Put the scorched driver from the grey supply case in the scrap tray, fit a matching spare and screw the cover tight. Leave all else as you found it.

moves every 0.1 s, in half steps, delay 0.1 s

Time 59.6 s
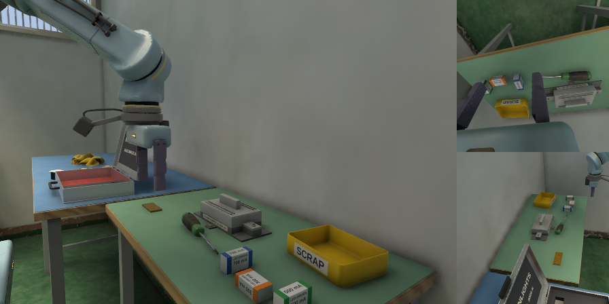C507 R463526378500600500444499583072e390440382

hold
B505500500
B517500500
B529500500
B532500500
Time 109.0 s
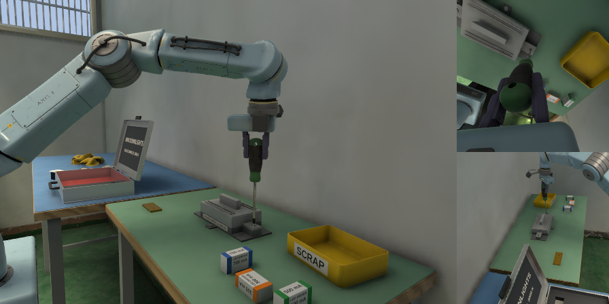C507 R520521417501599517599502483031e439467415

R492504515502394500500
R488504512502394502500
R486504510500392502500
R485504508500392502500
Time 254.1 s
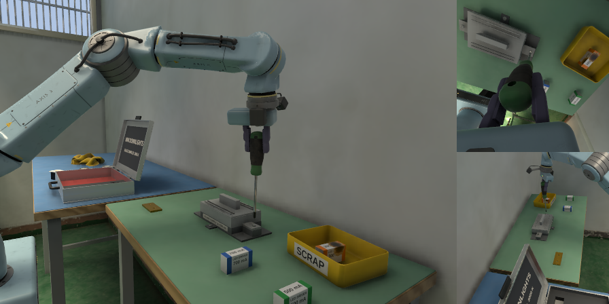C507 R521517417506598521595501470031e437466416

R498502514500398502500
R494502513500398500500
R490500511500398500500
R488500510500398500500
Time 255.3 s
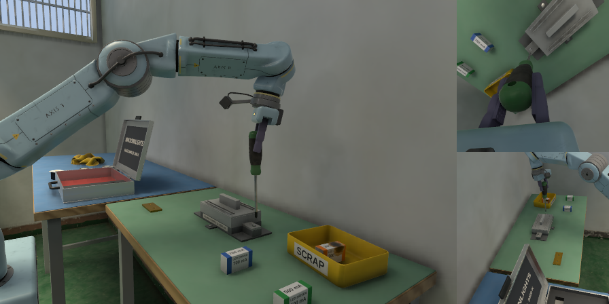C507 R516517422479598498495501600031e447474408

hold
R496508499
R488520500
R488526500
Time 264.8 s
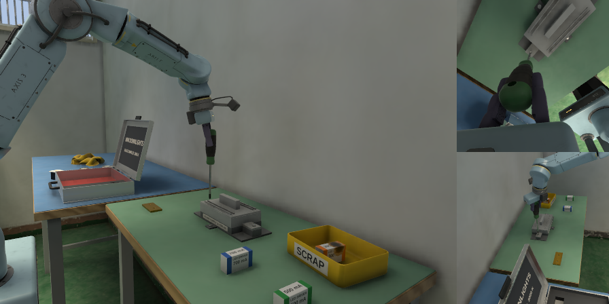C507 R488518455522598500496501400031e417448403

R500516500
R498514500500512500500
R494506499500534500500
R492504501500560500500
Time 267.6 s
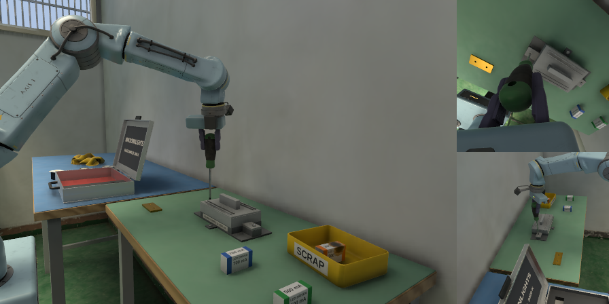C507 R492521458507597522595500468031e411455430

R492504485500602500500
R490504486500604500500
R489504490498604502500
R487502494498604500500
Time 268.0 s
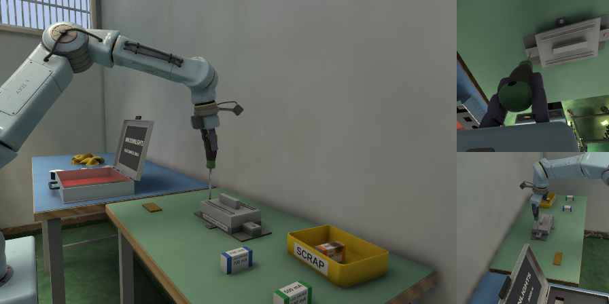C507 R490521455519598511545502411031e402456438

R482502495498608500500
R484498498498590500500e478552569
R492486499498546500500e488532541
R500480500500498500500e497508510
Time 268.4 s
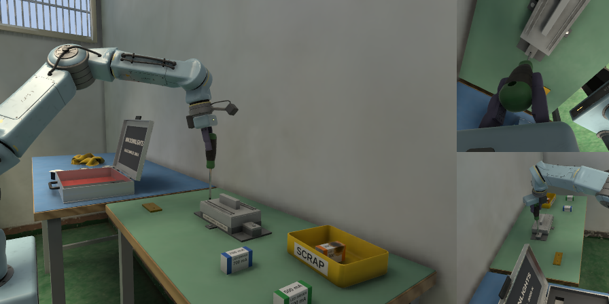C507 R487521455521598496477501403031e395465453

R508486501500452500500e505482479
R510492501500428500500
R512492502500414500500
R513492506500402500500
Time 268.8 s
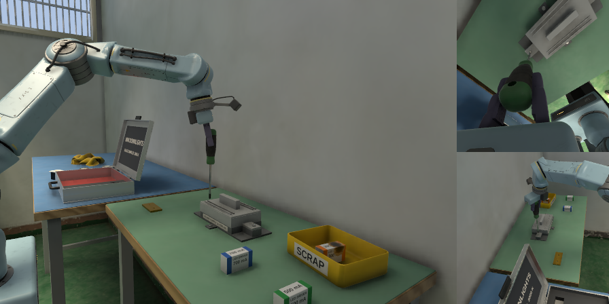C507 R489518455522598504515500401031e396463450

R513492510500396502500
R508492511500396502500
R506496513500398500500
R504498515500398500500
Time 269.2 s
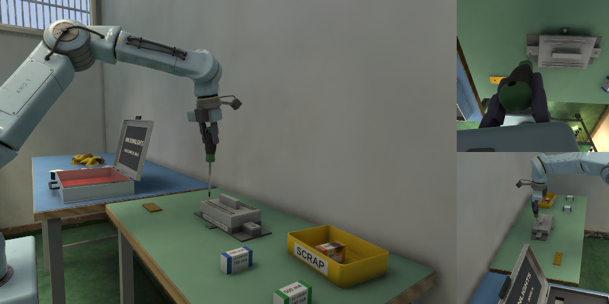C507 R491516457512598518580500440031e404455436

R502500516500398502500
R498500516500398502500
R496500516500396500500
R492500513500398500500
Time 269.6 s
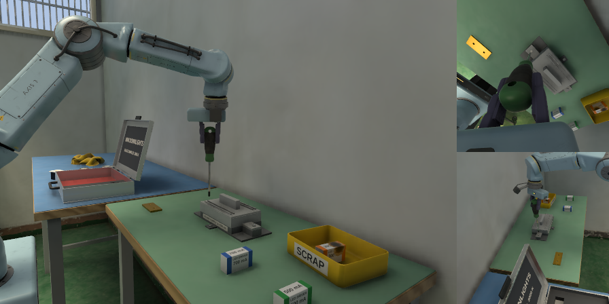C507 R491516460496598521599501515031e414456429

R488502512500396502500
R486502510500394502500
R487500508500392500500
R485500506500392500500
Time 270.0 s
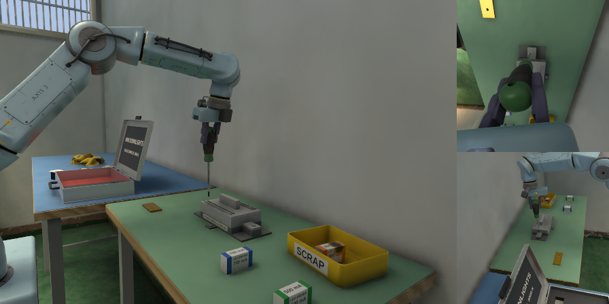C507 R489516463482598512559501581031e422459426

R484500502500392500500
R482500497500392500500
R482498495498392500500
R485498494498390500500
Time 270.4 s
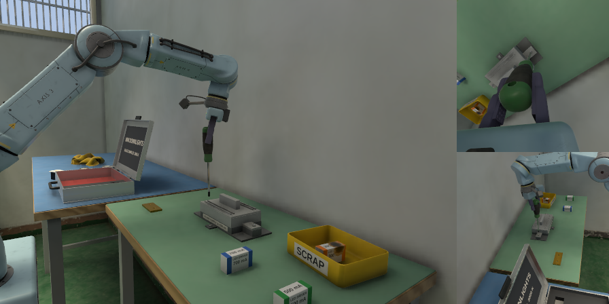C507 R485516463479598495480500598031e425461425

R486500488500386500500
R488500484500384500500
R492500485500384500500
R496498483500384500500
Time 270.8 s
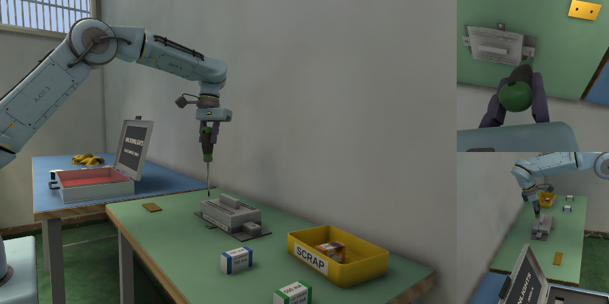C507 R482516460490598481412501548031e422458423

R501498482498382500500
R504498484498384500500
R508500487500384502500
R512500486500382502500
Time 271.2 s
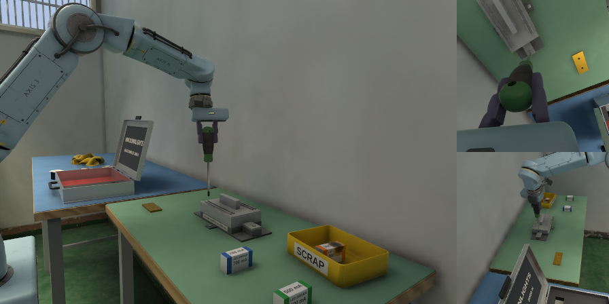C507 R483516457509598480408501461031e417452416

R514500490500386500500
R513500494500394500500
R513498496500408500500
R510498499500428500500
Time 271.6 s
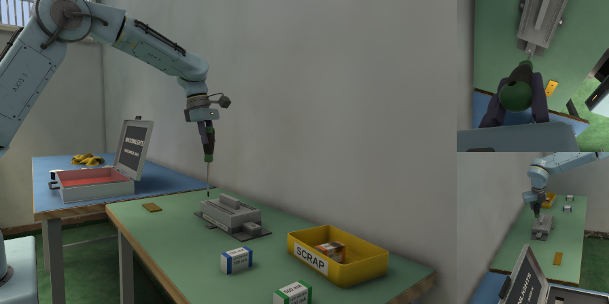C507 R485516455521598493467500406031e415448407

R506498501502452500500
R502500500500478500500
hold
hold
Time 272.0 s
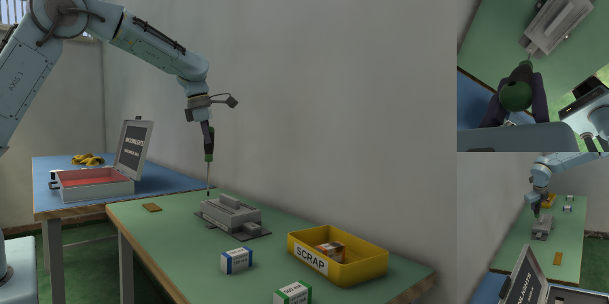C507 R486516455522597500497500400031e415447403

hold
R506512499
R510524499
R508526499
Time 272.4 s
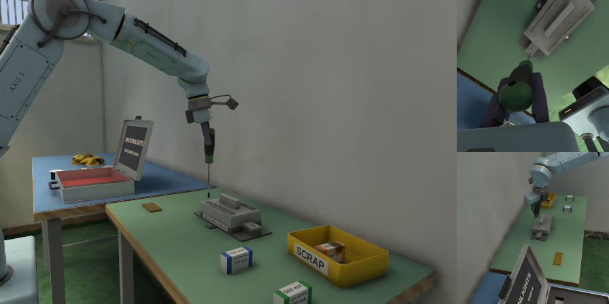C507 R487518455522598499496500400031e416447404

R502520498502504500500
R496510499502524500500
R492504501500548500500
R488504502500572500500
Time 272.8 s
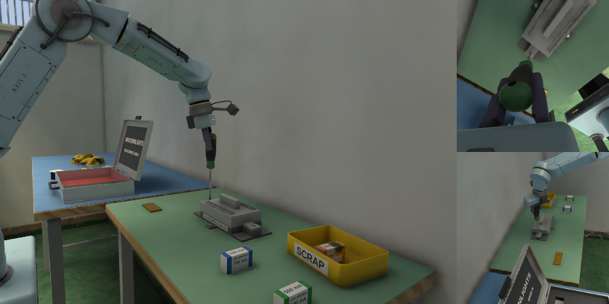C507 R487521455522598497483501401031e417448404

R485506504502592500500
R487506508502606500500
R486504512500614500500
R488504514500618500500
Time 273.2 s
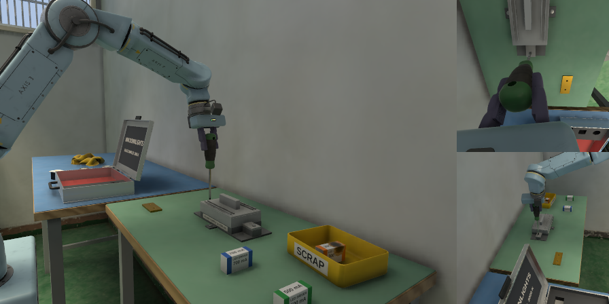C507 R484521456514598484423501436031e417450412

R492504515502618500500
R495504518502620498500
R497506518500620498500
R503506519500620498500
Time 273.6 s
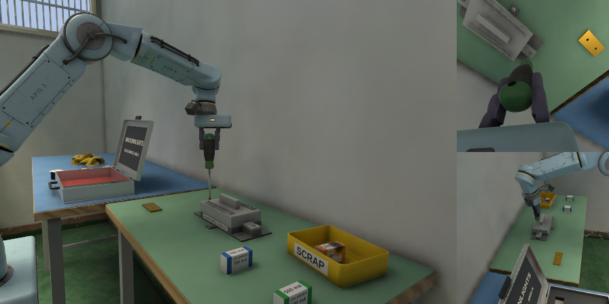C507 R483521459496598479402500521031e420455421

R508506517500618500500
R510506514500618500500
R512506512500620498500
R515506508500618500500
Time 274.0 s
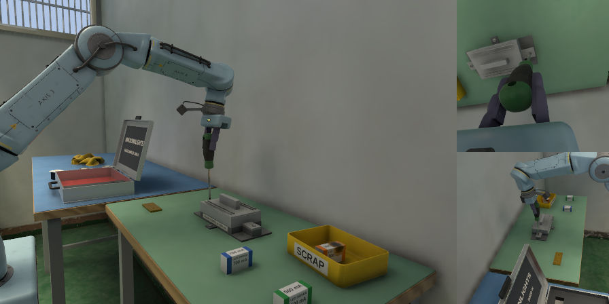C507 R484521462481598490455500589031e425461425

R517506507498614500500
R518506503498612500500
R517506496500610500500
R515506494500608500500
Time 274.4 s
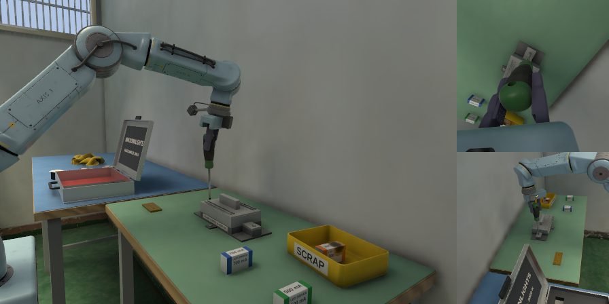C507 R488521463480598509539500592031e425461426

R515506492498608500500
R514506490498606502500
R510506487498606502500
R506504485498604500500
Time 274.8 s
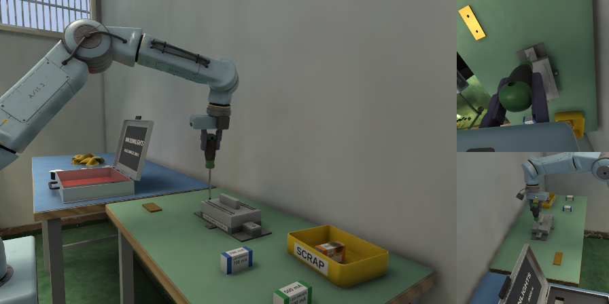C507 R491521461491597521593500536031e420458427

R502504484498604500500
R500504484498604502500
R498504486498604502500
R494504485498604500500e452506548
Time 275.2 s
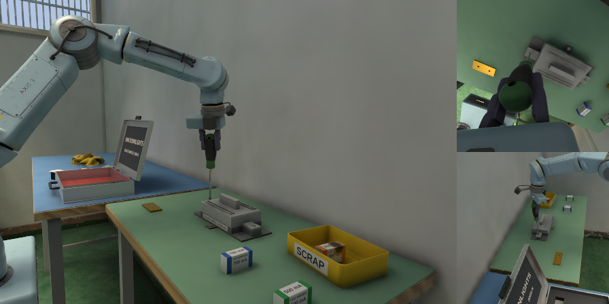C507 R492521458508597521591501459031e410455430

R490504486498602500500
R490504488498602500500
R487504490500604502500
R485504494498608502500
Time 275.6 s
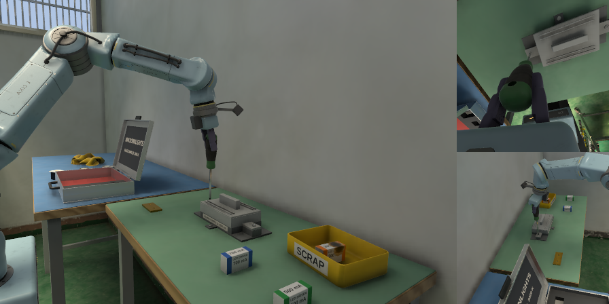C507 R490521455520597510537502407031e401457441

R482502497498606500500
R488492500498568500500
R496482499498524500500e494522523
R504482501500474500500e500498498
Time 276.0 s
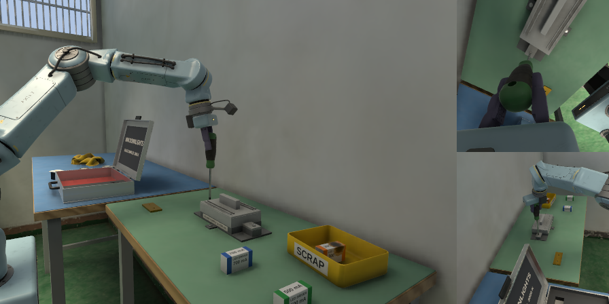C507 R488520454521598496476501403031e395466454

R508490503500438500500
R512492500500420500500
R512492504500408500500
R511492510500398502500
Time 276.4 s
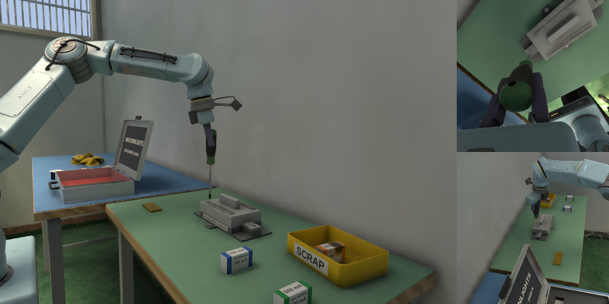C507 R489518455521598506524500403031e397462449

R510492512500396502500
R510494514502396500500
R506496515502398500500
R502498514500398500500
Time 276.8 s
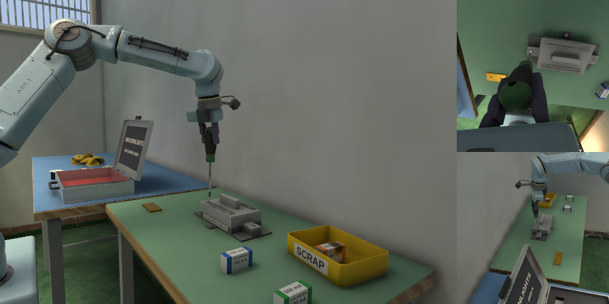C507 R491516457511598519586501449031e405455435

R500500516498396500500
R496500514500398502500
R494502515500398502500
R492502513500396500500
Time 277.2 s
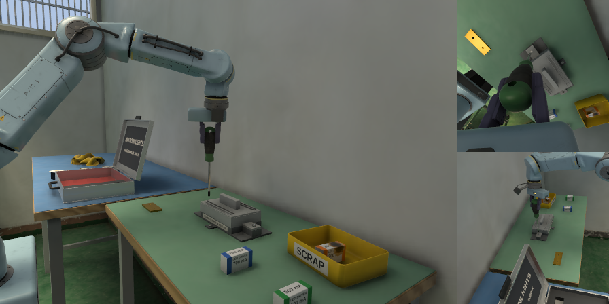C507 R491516461494598521597501524031e415456428

R488502512500394500500
R485500508500394500500
R483500506498394500500
R483500504498392500500
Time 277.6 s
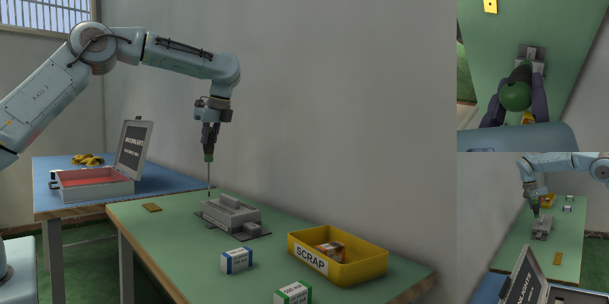C507 R488516463481598511550500587031e422459426

R484500502500392502500
R484500496500394502500
R485500494500392500500
R485498490500388500500
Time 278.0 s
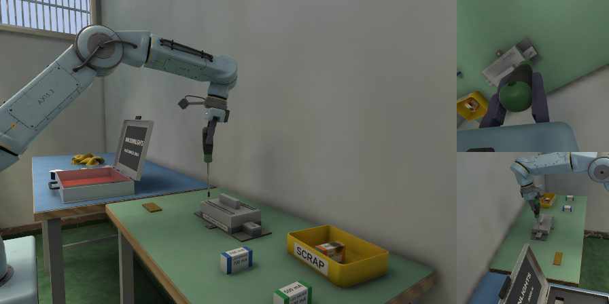C507 R484516463479598493471501596031e425461425

R488498486500384500500
R490500484500384500500
R494500485500382500500
R498498484500384500500
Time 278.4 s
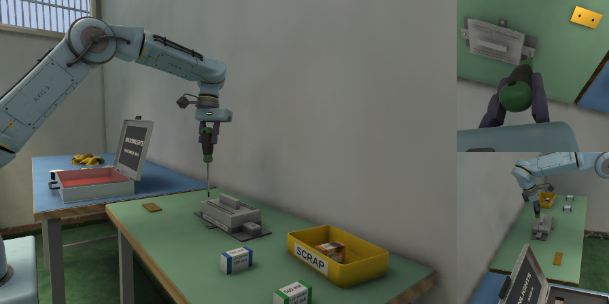C507 R482516460492598480408500538031e422457422

R503498482500382500500
R507500483500382500500
R510500487500382500500
R512498490500384500500
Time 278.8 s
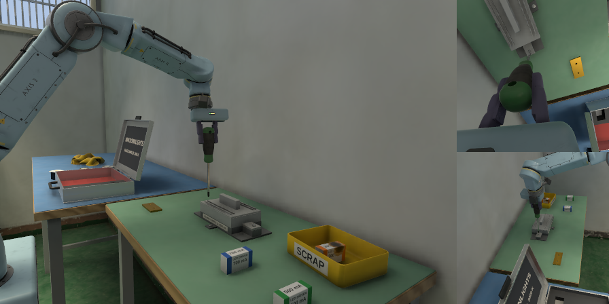C507 R483516456511598481413500451031e417451415

R513498492500390500500
R513500494500398500500
R510500498500418500500
R508498499500440500500
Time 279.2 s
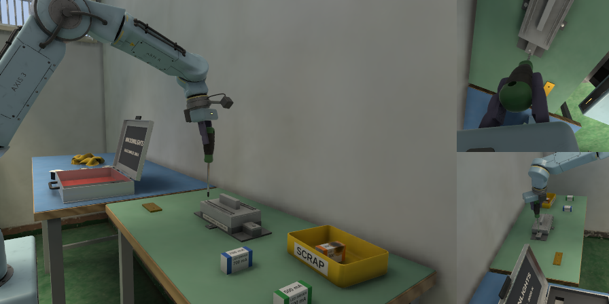C507 R486516455521598495475500403031e415448406

R506500501500466500500
hold
R500500500
hold
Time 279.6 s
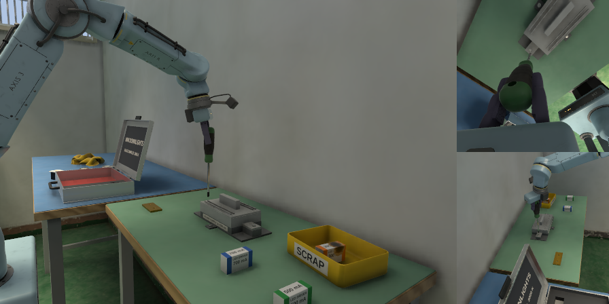C507 R487516455522598500496501400031e415447403

R500500500
R504510499
R510522499
R508526499
R502520500500502500500
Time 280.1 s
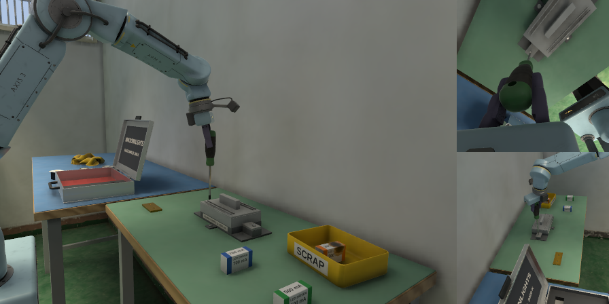C507 R488520455522598500496501400031e417448404

R496510499500520500500
R492506499502544500500
R490506502500572500500
R487506504500592500500
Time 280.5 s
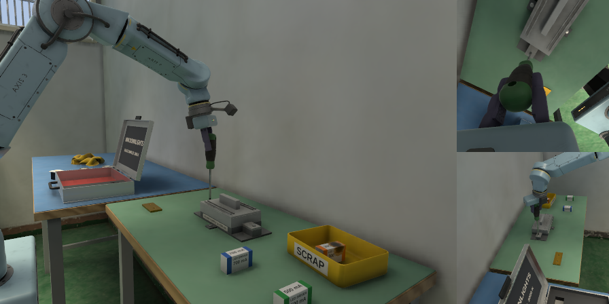C507 R487521454522598495473501404031e417448405

R485504508500604500500
R486506510502614498500
R488504512500618500500
R492504515500618500500
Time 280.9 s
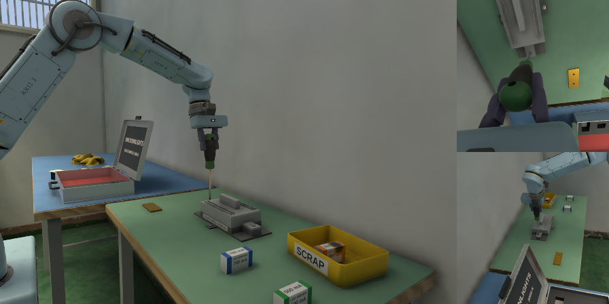C507 R484521456511598481412501453031e417451414

R494506515500620498500
R497506518500620498500
R503506519500620498500
R508506517500618500500
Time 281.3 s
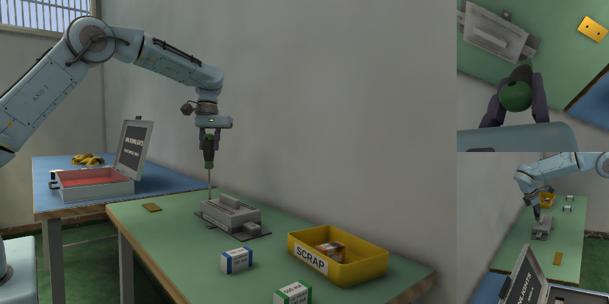C507 R483521460492598480408500540031e421457422

R510506514500618500500
R512506512500618498500
R515506508498618500500
R517506507498616500500
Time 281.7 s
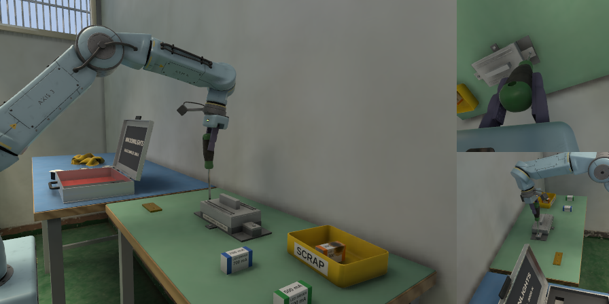C507 R485521463479598495474500596031e425461426

R518506501498612500500
R517506496498610500500
R517506494498608500500
R513506492498608500500
